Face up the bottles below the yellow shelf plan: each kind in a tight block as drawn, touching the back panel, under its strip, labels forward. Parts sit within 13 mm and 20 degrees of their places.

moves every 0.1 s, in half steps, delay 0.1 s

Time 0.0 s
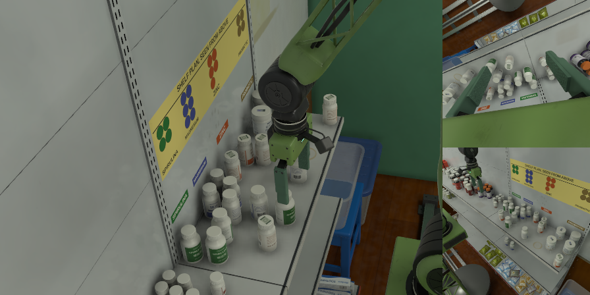C538 R517713480500600500453500412104e581561445

hold
B500502497
B500507489
B500515478
B499523466
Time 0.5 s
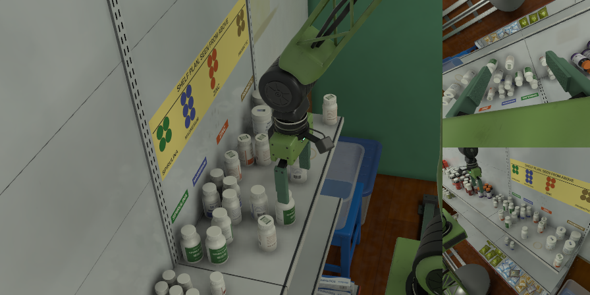C538 R517713480500600500452500413104e581561444

B499530455
B498537446
B495542438
B493547431
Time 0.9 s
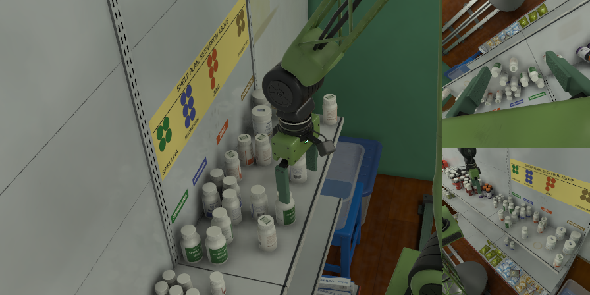C538 R519714479500600500440500420104e578561435

B490551426
B486553422
B483554421
B480553420
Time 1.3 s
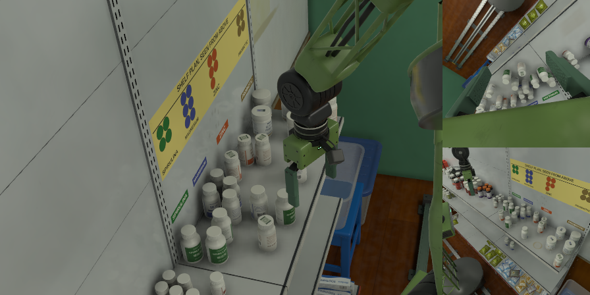C538 R527713473500600500424500436104e574561419

B477550422
B476546425
B476541429
B475536435
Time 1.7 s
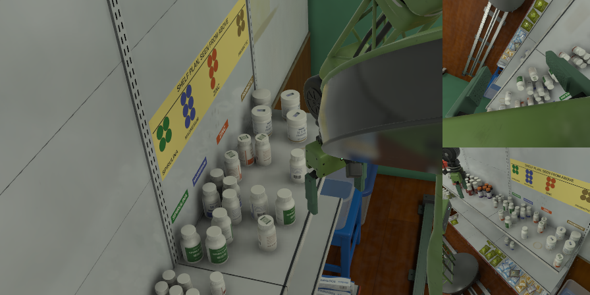C538 R538713464500600500411500455104e571561401

B477530444
B480524453
B483518462
B488513473
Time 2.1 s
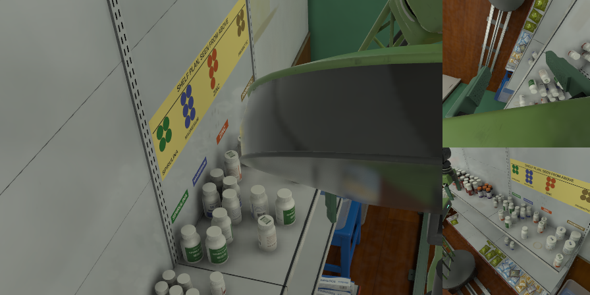C538 R547714456500600500405500470104e569561387

B493507485
hold
hold
hold
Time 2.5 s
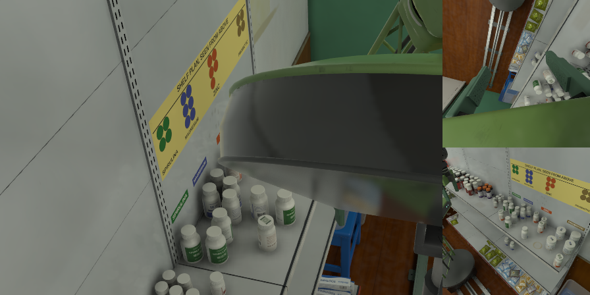C538 R550713454500600500404500473104e568561383

hold
hold
hold
hold
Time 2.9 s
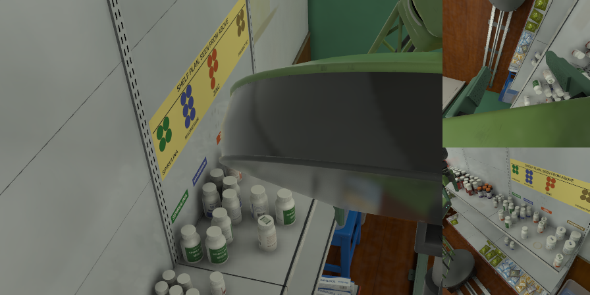C538 R549713454500600500404500473104e568561383

hold
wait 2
R500502500
R500508500e500508500
R500518500e499520498
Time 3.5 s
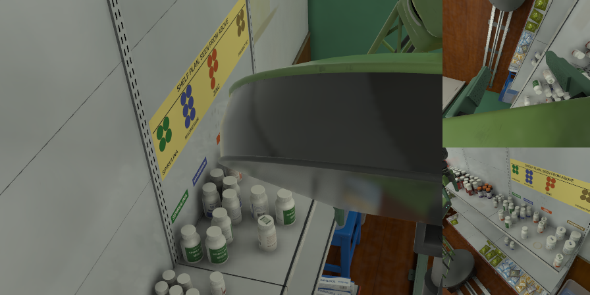C538 R549714454500600500404500473104e568561383

R500530500e501532497
R500540500e500540500
R500548500e498544505
R500552500e498544510
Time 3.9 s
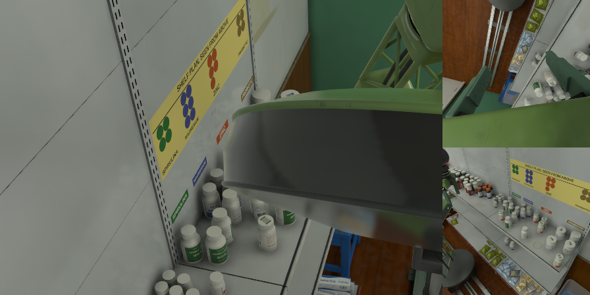C538 R549720454500600500404500473104e568567383

R500550500e498544510
R500546500e500542504
R500540500e501542497
R500538500e500542496
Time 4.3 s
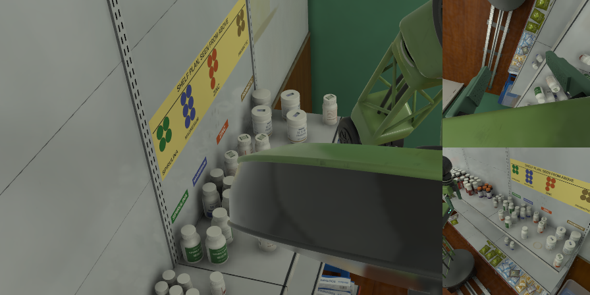C538 R549731454500600500404500473104e568576385

R500540500e500542500
R500540500e500540500
R500542500e500540500
R500540500e501542497
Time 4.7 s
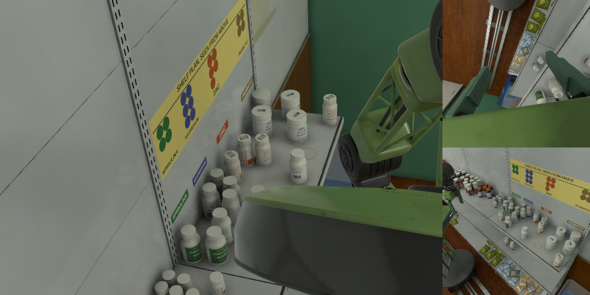C538 R549739454500600500404500473104e568585385

R500540500e501542497
R500540500e501542497
R500542500e500542500
R500544500e499542503
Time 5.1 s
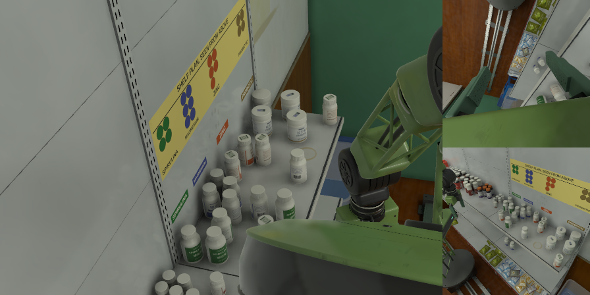C538 R549748454500600500404500473104e568594385

R500542500e500542500
R500540500e501542497
R500540500e501542497
R500538500e502542495
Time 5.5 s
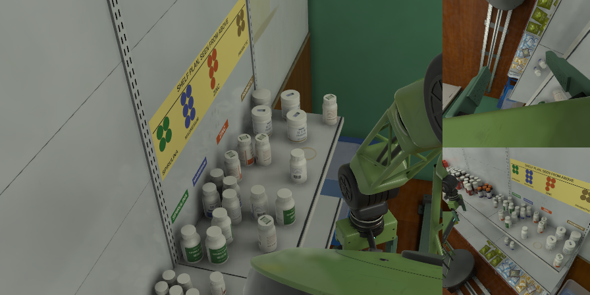C538 R549757454500600500404500473104e568603385

R500528500e504540485
R500516500e503526488
hold
hold
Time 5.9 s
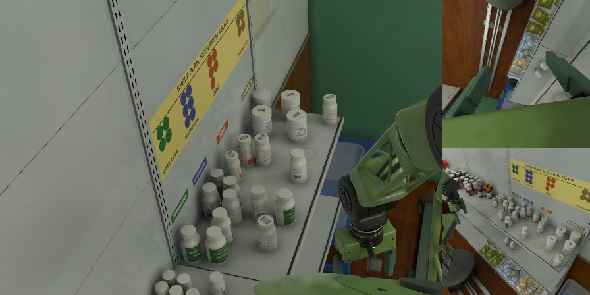C538 R549763454500600500404500473104e568611382

hold
hold
R495494509500498500460
R488488523503496501460
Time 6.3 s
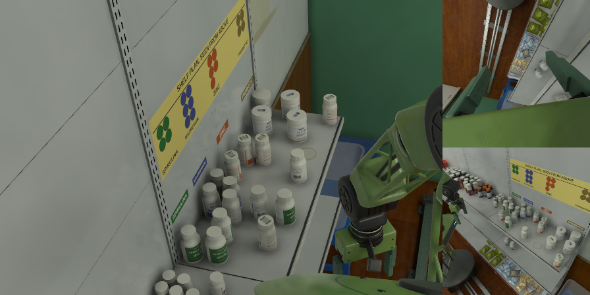C538 R549763454500600500404500473104e568611383

R478492545505492502460
R469500564505486502460
R460504586508482503464
R454504599511478504500
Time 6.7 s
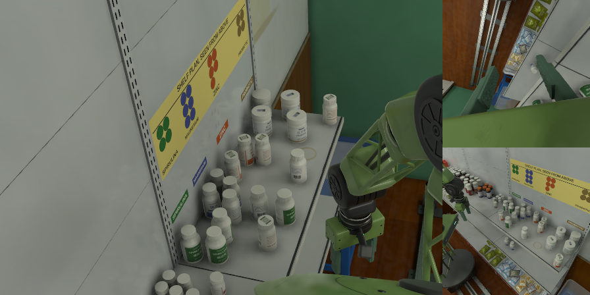C538 R543762467499600504407500464055e565612392

R452506604514474507500
R449506606515470509500
R449506606516468511500
R447506607516466511500
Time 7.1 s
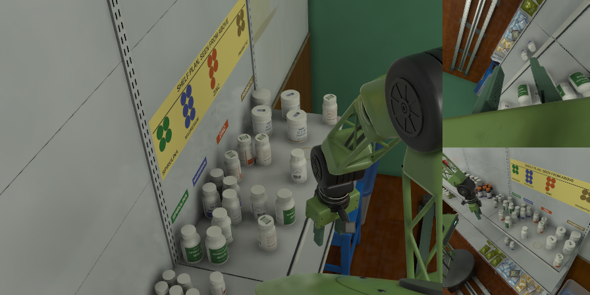C538 R534763487493599511415499448048e561614404

R448506609516466511500
R447504607516468511500
R449504606514472511500
R450502603511476510500
